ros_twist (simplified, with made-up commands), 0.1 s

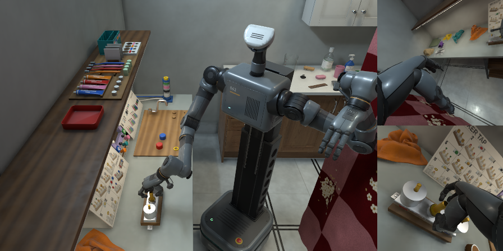R 614 -143 81, 1 1 -100, 68 -74 0, 20, tips 17 21 107, 26 71 109, 6 45 64, -13 42 57. L 266 441 545, 0 0 -100, -100 0 0, 96, tips 17 13 122, 29 -106 123, 6 -107 125, -18 -107 121. Base. Camera 1124 593 1158, -58 -56 -60, -69 72 0

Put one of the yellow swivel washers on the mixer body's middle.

right_twist: {linear: {x: 0.000, y: 0.000, z: 0.000}, angular: {x: 0.00, y: 0.00, z: 0.00}}
right_gripper: {position: 0.024}
right_thumb: {thumb_x: 0.000, thumb_y: 0.000, thumb_z: 0.000}
right_index: {index_x: 0.000, index_y: 0.000, index_z: 0.000}
right_middle: {middle_x: 0.000, middle_y: -0.010, middle_z: 0.053}
right_ring: {ring_x: 0.000, ring_y: -0.010, ring_z: 0.011}
left_twist: {linear: {x: 0.000, y: 0.000, z: 0.000}, angular: {x: 0.00, y: 0.00, z: 0.00}}
left_gripper: {position: 0.096}
left_thumb: {thumb_x: 0.000, thumb_y: 0.000, thumb_z: 0.000}
left_index: {index_x: 0.000, index_y: 0.000, index_z: 0.000}
left_middle: {middle_x: 0.000, middle_y: 0.000, middle_z: 0.000}
left_ring: {ring_x: 0.000, ring_y: 0.000, ring_z: 0.000}
cmd_vel: {linear: {x: 0.000, y: 0.000}, angular: {z: 0.00}}
